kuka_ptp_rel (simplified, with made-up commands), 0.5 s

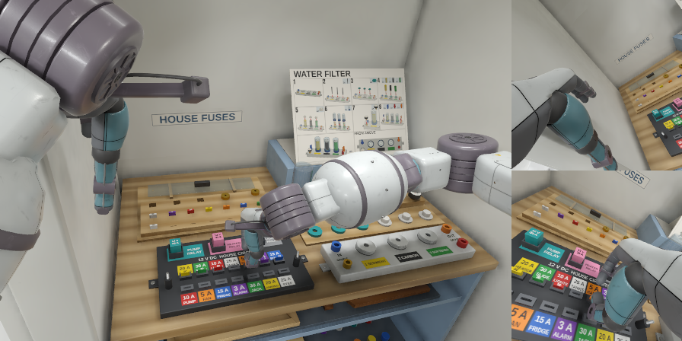R joints 105 23 -94 114 40 -95 110, 657 83 54, 3 9 -100, 96 -29 0, 7, tips 24 38 133, 26 77 136, 9 55 84. L joints 79 72 -14 134 68 -95 38, 574 359 410, 25 9 -96, -97 9 -24, 119, tips 22 14 152, 30 -130 154, 6 -130 154. Torso joints 453. Base. Camera 132 362 650, 75 -41 -52, -44 -90 7

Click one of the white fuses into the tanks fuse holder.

R: PTP_REL {A1 2.25, A2 -7.62, A3 1.57, A4 -14.21, A5 1.56, A6 5.95, A7 -6.85}
R: GRIP(8.4)
R: SET_thumb({thumb_x 0.9, thumb_y 0.2, thumb_z -0.4})
R: SET_index({index_x 0.3, index_y -0.1, index_z -1.0})
R: SET_middle({middle_x 0.0, middle_y -0.9, middle_z 6.2})
L: PTP_REL {A1 0.23, A2 -0.11, A3 -0.09, A4 0.05, A5 -0.01, A6 -0.19, A7 0.05}
